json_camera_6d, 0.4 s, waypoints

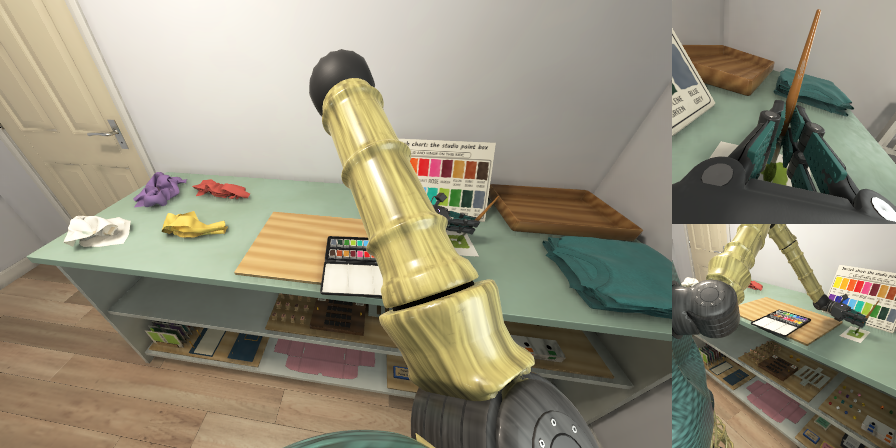R 448 3 832, 98 20 1, -11 59 -80, 9. Base. Head -40 36. Camera 572, 0 -81 -59
{"arm": {"position": [0.448, 0.003, 0.832], "rotation": [0.170, -0.781, -0.600, -0.112, 0.590, -0.800], "gripper": 0.009}, "base": [0.000, 0.000, 0.000], "head": [-0.697, 0.628]}

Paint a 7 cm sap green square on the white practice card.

{"arm": {"position": [0.455, 0.005, 0.834], "rotation": [0.169, -0.782, -0.600, -0.111, 0.590, -0.800], "gripper": 0.000}, "base": [0.000, 0.000, 0.000], "head": [-0.697, 0.628]}
